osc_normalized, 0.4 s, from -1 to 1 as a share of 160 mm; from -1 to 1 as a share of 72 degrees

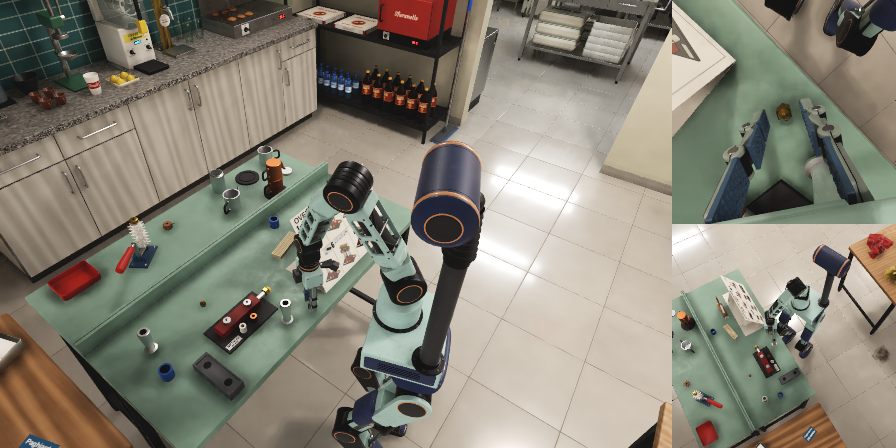R 324 -43 35, 1 0 -100, -64 77 -1, 40. Base. Camera -18 810 1199, 21 -72 -66, -96 -30 1

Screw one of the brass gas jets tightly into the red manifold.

[0.000, 0.000, -0.066, 0.000, 0.000, 0.000, 0.42, 0.000, 0.000, 0.000]
